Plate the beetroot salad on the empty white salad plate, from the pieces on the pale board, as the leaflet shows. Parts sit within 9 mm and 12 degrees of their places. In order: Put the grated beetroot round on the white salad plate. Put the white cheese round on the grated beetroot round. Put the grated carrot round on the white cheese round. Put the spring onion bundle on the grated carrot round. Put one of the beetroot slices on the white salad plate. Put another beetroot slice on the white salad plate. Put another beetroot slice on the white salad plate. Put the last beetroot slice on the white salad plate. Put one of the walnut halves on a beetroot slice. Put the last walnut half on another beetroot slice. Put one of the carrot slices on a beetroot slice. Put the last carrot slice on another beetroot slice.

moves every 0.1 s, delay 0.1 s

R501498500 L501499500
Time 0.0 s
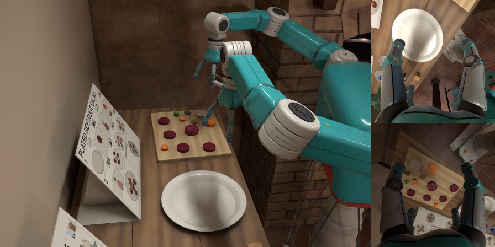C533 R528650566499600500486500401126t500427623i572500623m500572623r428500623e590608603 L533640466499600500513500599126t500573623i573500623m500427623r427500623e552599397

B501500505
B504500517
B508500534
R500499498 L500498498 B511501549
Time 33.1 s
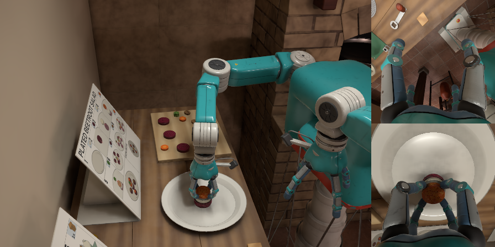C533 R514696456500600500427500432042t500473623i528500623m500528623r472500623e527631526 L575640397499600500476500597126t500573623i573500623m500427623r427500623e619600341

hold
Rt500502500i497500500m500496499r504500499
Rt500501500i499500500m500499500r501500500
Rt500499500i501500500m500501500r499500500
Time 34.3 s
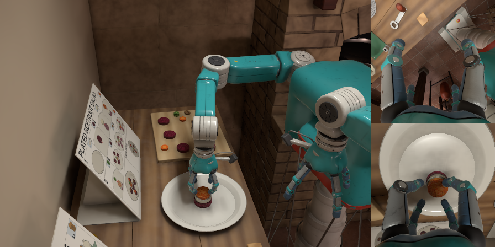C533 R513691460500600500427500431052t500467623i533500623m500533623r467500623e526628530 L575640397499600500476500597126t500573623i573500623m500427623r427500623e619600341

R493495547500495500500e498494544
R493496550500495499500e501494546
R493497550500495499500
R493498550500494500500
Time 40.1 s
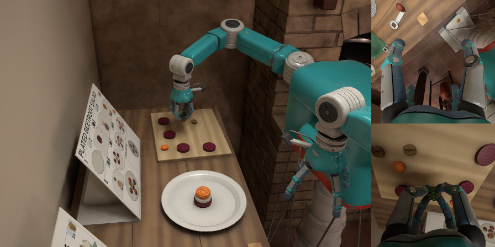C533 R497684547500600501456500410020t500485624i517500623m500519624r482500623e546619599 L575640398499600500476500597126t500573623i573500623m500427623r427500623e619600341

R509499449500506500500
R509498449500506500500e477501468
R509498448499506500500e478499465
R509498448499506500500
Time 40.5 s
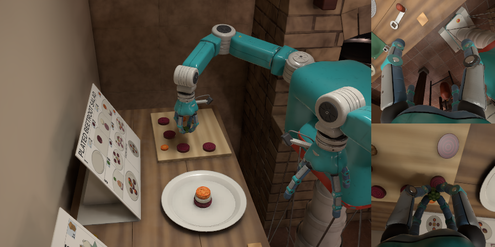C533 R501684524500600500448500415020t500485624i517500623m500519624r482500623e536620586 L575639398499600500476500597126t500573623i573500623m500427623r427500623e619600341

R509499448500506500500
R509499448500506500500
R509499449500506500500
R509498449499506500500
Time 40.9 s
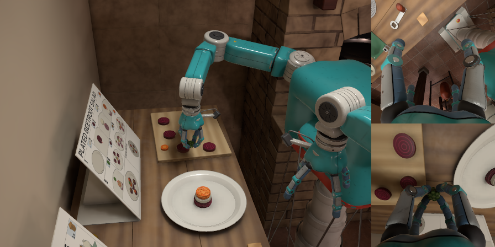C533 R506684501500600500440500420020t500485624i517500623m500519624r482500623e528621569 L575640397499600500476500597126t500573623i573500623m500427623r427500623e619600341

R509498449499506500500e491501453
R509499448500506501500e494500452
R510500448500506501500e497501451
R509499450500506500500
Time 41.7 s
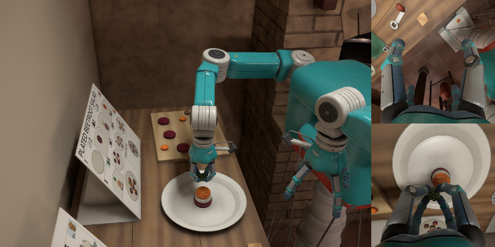C533 R514685459500600500427500432020t500485624i517500623m500519624r482500623e526624530 L575640397499600500476500597126t500573623i573500623m500427623r427500623e619600341

R502500494
hold
R500499500500500500500
hold
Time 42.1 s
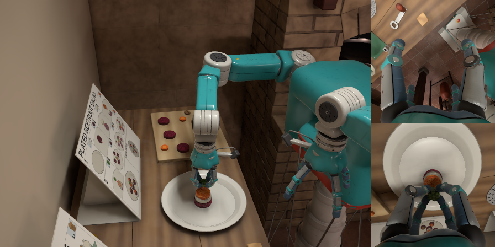C533 R514685455500600499425499434020t500485624i517500623m500519624r482500623e527624526 L575640397499600500476500597126t500573623i573500623m500427623r427500623e619600341

R501499501
hold
hold
R501506501
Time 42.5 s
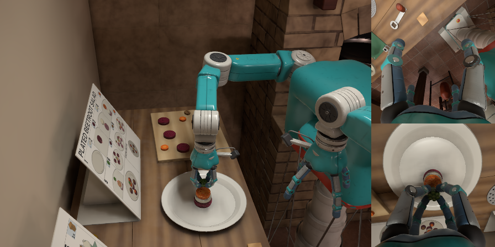C533 R514685455500600499425499434020t500485624i517500623m500519624r482500623e527624526 L575640397499600500476500597126t500573623i573500623m500427623r427500623e619600341

R502513502
R502514501501500500500
R501511500
R501508500
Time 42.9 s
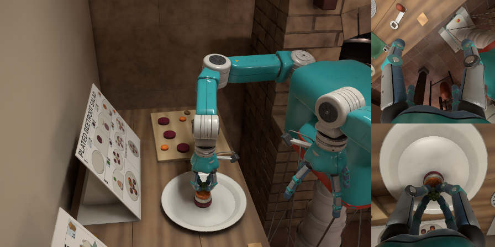C533 R514690456500600500425500434020t500485624i517500623m500519624r482500623e527627526 L575640398499600500476500597126t500573623i573500623m500427623r427500623e619600341

R501504500
R501501500
Rr506500497
hold
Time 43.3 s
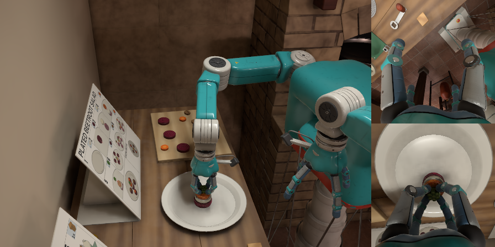C533 R514692456500600500425500434020t500485624i517500623m500519624r482500623e527629526 L575639398499600500476500597126t500573623i573500623m500427623r427500623e619600341

hold
Rt500502499i497500499m500496499r503500499
R501498501t500499500i499500500m500499500r500500501
Rt500499500i502500500m500502500r498500500
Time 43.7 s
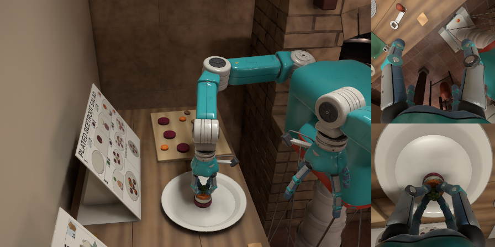C533 R514693456500600500425500434020t500485624i517500623m500519624r482500623e527629526 L575640397499600500476500597126t500573623i573500623m500427623r427500623e619600341

Rt500498500i503500500m500503500r497500500
R500497500t500496500i504500500m500504500r496500500
R500494500t500491500i507500500m500508500r493500500
R501488501t500484499i515500499m500514499r485500499
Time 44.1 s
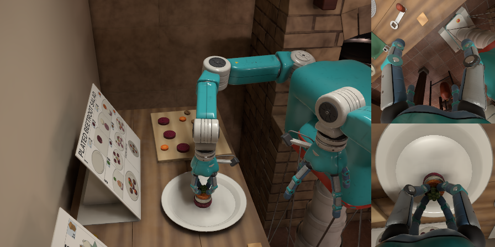C533 R514692456500600500425500434026t500482624i520500624m500522624r479500624e527628526 L575640397499600500476500597126t500573623i573500623m500427623r427500623e619600341

R502484505t500481499i519500499m500518499r481500499e499489505
R503484518i515500500m500513500r486500500e497487519 Le500501500
R505487531500499500500m500507500e496488534
R506490541500497500500
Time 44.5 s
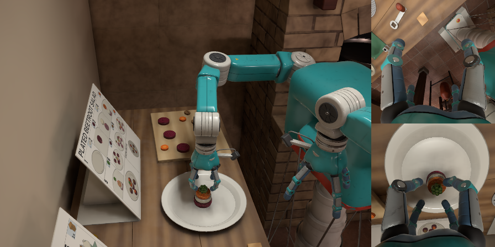C533 R515687459500600500425500434061t500463623i536500623m500537623r463500623e526625530 L575640397499600500476500597126t500573623i573500623m500427623r427500623e619601341

R507497546500497499500i501500500r499500500
R507498548500497499500
R507498548500497500500
R508498547500497500500
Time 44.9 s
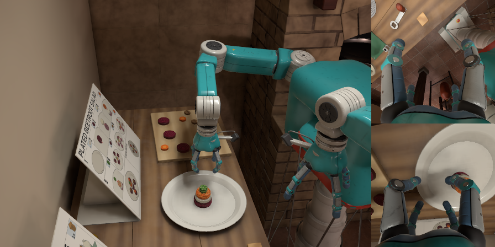C533 R517685478500600500428500431066t500461623i539500623m500539623r460500623e525622550 L575640397499600500477500597126t500573623i573500623m500427623r427500623e619600341

R508499547500497500500
R507500547501497500500e514494545
R507501548501497499500e517493544
R507504547500497499500
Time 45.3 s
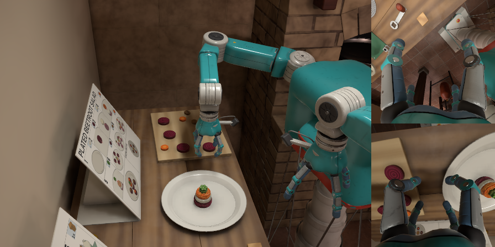C533 R519685499499600500431499428066t500461623i539500623m500540623r460500623e529620570 L575640398499600500476500597126t500573623i573500623m500427623r427500623e619600341

R507510546500497500500
R507517539500497500500
R505520530500497500500
R503520519501497500500
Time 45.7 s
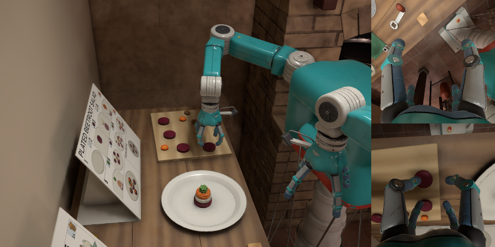C533 R522690519500600499434499424066t500461623i539500623m500540623r460500623e537621588 L575639398499600500476500597126t500573623i573500623m500427623r427500623e619600341

R502519510501497500500
R501513503
R501507501500499500500
R501503500
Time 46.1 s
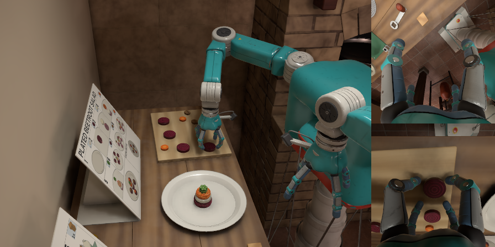C533 R522698524500600500437500422066t500461623i539500623m500540623r460500623e539624591 L575640398499600500476500597126t500573623i573500623m500427623r427500623e619600341

hold
hold
hold
hold
R502502499t500505500i495500500m500495500r505500500
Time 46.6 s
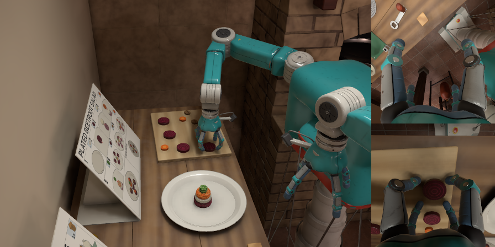C533 R522699524500600500438500422066t500461623i539500623m500540623r460500623e539625591 L575640398499600500476500597126t500573623i573500623m500427623r427500623e619600341

R503505498
R502505498t500505500i495500500m500494500r505500500
R501503500t500505500i494500500m500494500r506500500
Rt500505500i494500500m500494500r506500500
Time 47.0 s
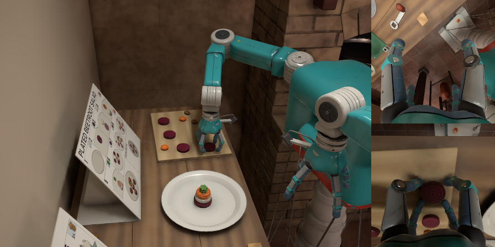C533 R523702523500600500438500422056t500466623i535500623m500535624r465500623e538626591 L575640398499600500476500597126t500573623i573500623m500427623r427500623e619600341

R501500500t500505500i494500500m500494500r506500500
R501500500t500505500i494500500m500494500r506500500
Rt500505500i494500500m500494500r506500500
Rt500502500i496500499m500496499r504500499
Rt500503499i494500498m500494498r506500498
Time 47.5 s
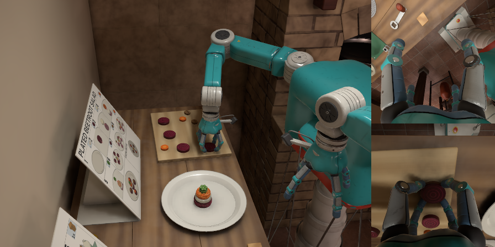C533 R523702523499600500438500422045t500471624i529500624m500530624r470500624e538626591 L575640397499600500476500597126t500573623i573500623m500427623r427500623e619600341

R501497501
R501493500
R500486499i495500498
R499480498
R496473490
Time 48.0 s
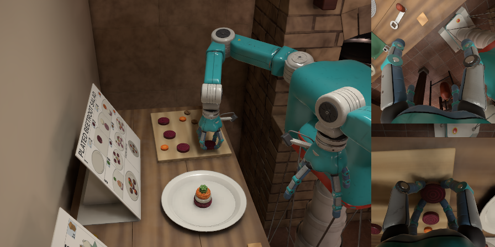C533 R523698523500600500438500422044t500471623i528500623m500529623r471500623e539625591 L575640398499600500476500597126t500573623i573500623m500427623r427500623e619600341

R493470480
R489473468e484488472
R485480459
R483487454
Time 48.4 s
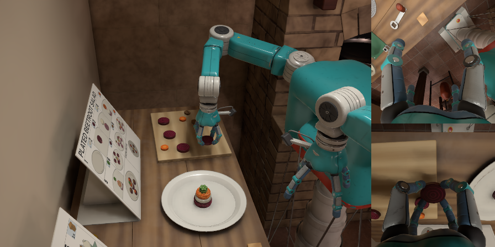C533 R519687513500600500438500422044t500471623i528500623m500529623r471500623e535620584 L575639398499600500476500597126t500573623i573500623m500427623r427500623e619600341

R482493453
R482497453
R482499453
R482498452
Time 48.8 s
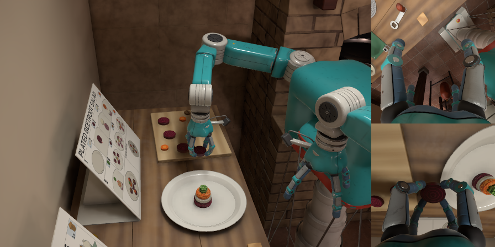C533 R512685492501600500438501422044t500472623i528500623m500529623r472500623e527621564 L575640397499600500476500597126t500573623i573500623m500427623r427500623e619600341

R483498452
R483499453e498502451
R482500452
R483505454
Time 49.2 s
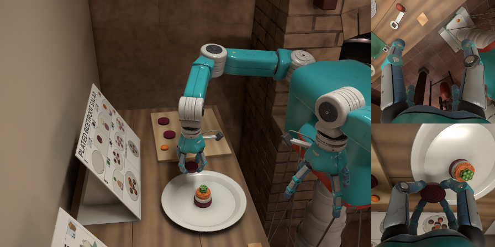C533 R504684470501600500438501422043t500472623i528500623m500529623r472500623e525623542 L575639397499600500476500597126t500573623i573500623m500427623r427500623e619600341

R485511458
R489519471
R494525483
R497522493
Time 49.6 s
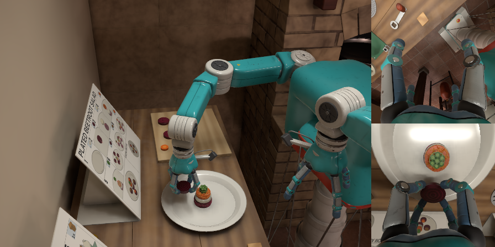C533 R499691455501600501438501422043t500472623i528500623m500529623r472500623e528629521 L575640397499600500476500597126t500573623i573500623m500427623r427500623e619600341

R499514498
R500506500
hold
hold
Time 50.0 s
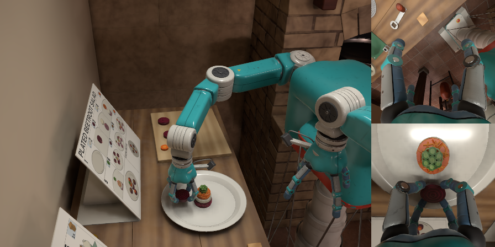C533 R498697453500600500438500422043t500472623i528500623m500528623r472500623e529634518 L575640398499600500477500597126t500573623i573500623m500427623r427500623e619600341

R501498501
hold
hold
R501498500500499500500
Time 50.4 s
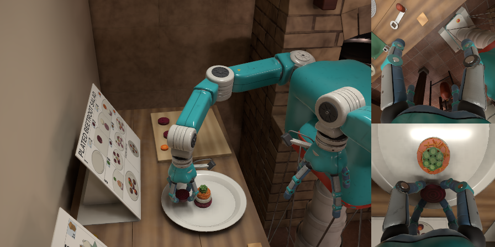C533 R498697454500600500438500422043t500472623i528500623m500528623r472500623e529634518 L575640398499600500476500597126t500573623i573500623m500427623r427500623e619600341

hold
hold
R501506500
R501513500
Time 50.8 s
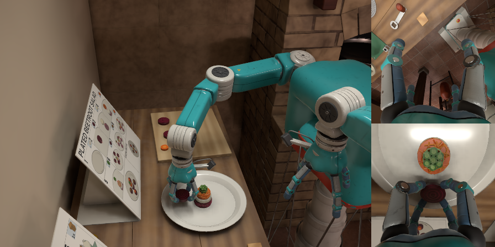C533 R498697454500600500439500421043t500472623i528500623m500528623r472500623e529634518 L575640397499600500476500597126t500573623i573500623m500427623r427500623e619600341

R500515500
R500512501t500503499i497499500
R501507501
R501504500
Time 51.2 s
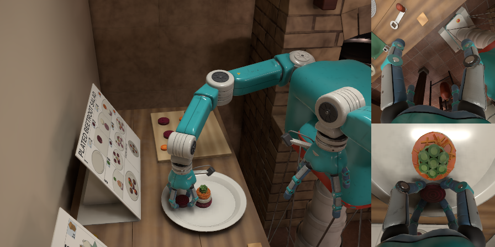C533 R498704454500600500439500421043t500472623i528500623m500528623r472500623e530637517 L575640397499600500476500597126t500573623i573500623m500427623r427500623e619600341

hold
hold
Rt500502499m500497499r503500499
Rt500501500i499500500m500499500r501500500
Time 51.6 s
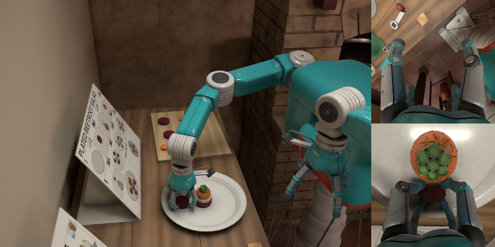C533 R498704454500600500439500421043t500472623i528500623m500528623r472500623e530638517 L575640398499600500476500597126t500573623i573500623m500427623r427500623e619600341

Rt500499500i501500500m500501500r499500500
R501498500t500498500i503500500m500502500r498500500
R501497500t500496500i504500500m500504500r496500500
R500494500t500495500i505500500m500505500r495500500
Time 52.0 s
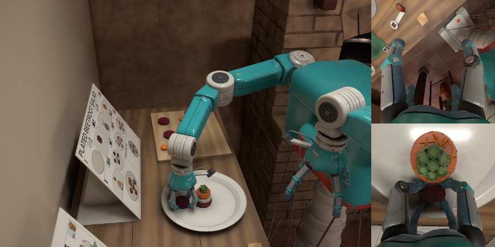C533 R498704454500600500439500421046t500471623i529500623m500530623r470500623e530638517 L575640397499600500476500597126t500573623i573500623m500427623r427500623e619600341

R500488500t500491500i510500500m500509500r490500500
R501481501r492500500e498487503
R501473506t500495500e496481509
R500467514
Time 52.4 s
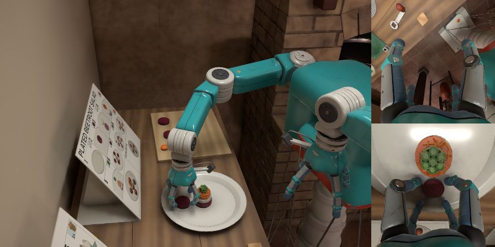C533 R498698454500600500439500421062t500462623i538500623m500538623r462500623e529635518 L575640397499600500476500597126t500573623i573500623m500427623r427500623e619600341

R501472529t500499500
R502482543m500501500
R501491552
R501496553e497491553
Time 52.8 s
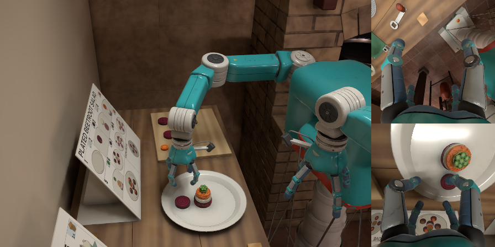C533 R498689468500600500439500421065t500461623i540500623m500539623r461500623e526628532 L575640397499600500476500597126t500573623i573500623m500427623r427500623e619600341

R502498552
R502499553
R502499554
R501498553
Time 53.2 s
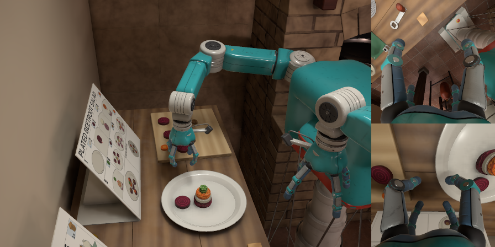C533 R498689491500600500439500421065t500461623i540500623m500539623r461500623e525625555 L575640398499600500476500597126t500573623i573500623m500427623r427500623e619600341

R501499553
R501499552
R501500544e516494535
R501500536
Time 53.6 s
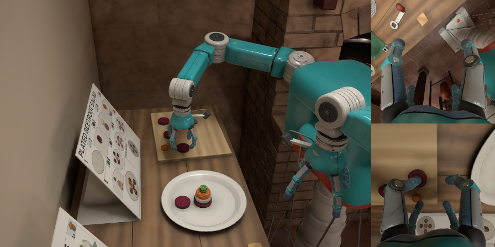C533 R497689514500600500438500421065t500461623i540500623m500540623r461500623e530624575 L575639398499600500476500597126t500573623i573500623m500427623r427500623e619600341

R501501524
R501503514
hold
hold
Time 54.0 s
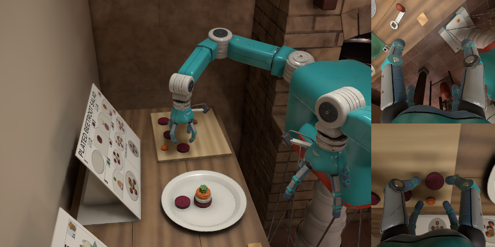C533 R497690523500600500439500421065t500461623i540500623m500540623r461500623e534623584 L575640398499600500476500597126t500573623i573500623m500427623r427500623e619600341

R501499500
hold
hold
R502506498
R503514496
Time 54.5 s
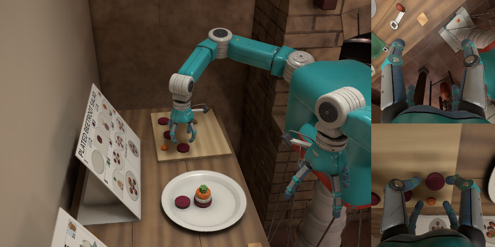C533 R497690523500600500439500421065t500461623i540500623m500540623r461500623e534623584 L575640397499600500476500597126t500573623i573500623m500427623r427500623e619600341

R503517497499500500500
R502516498
R501512499
R501507500
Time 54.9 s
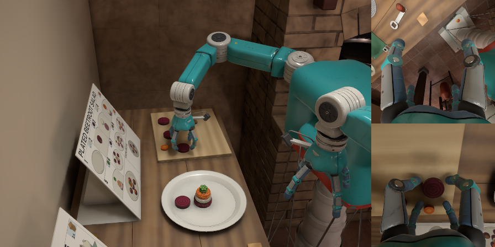C533 R498698522500600500439500421065t500461623i540500623m500540623r461500623e534627583 L575640398499600500476500597126t500573623i573500623m500427623r427500623e619600341

R501503501
hold
hold
hold
hold
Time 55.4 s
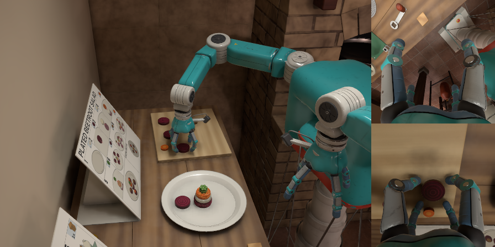C533 R498700522500600500439500421065t500461623i540500623m500540623r461500623e533628583 L575640397499600500476500597126t500573623i573500623m500427623r427500623e619600341

R500502501t500505500i495500500m500495500r505500500
R501505501
R501505500t500505500i495500500m500495500r505500500
R501503500t500505500i494500500m500495500r505500500
Rt500505500i494500500m500495500r505500500
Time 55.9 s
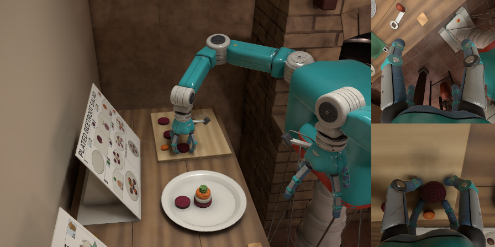C533 R498702522500600500438500421057t500465623i536500623m500535623r465500623e533629583 L575640398499600500476500597126t500573623i573500623m500427623r427500623e619600341

Rt500505500i494500500m500495500r505500500
Rt500505500i494500500m500495500r505500500
Rt500505500i494500500m500495500r505500500
Rt500499500i494500500m500499500r505500500
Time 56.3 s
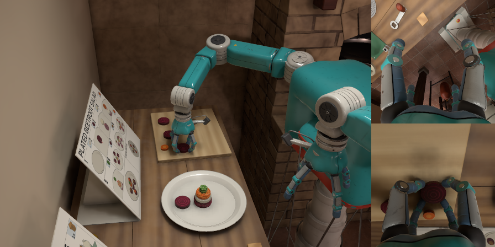C533 R498702522500600499438499421047t500471623i531500624m500531623r468500623e533629583 L575640397499600500476500597126t500573623i573500623m500427623r427500623e619600341

Rt500499500i499500500r505500500
R501498501t500505499i494500498m500494499r504500499
R501495501i493500497m500493498r505500498
R500487500
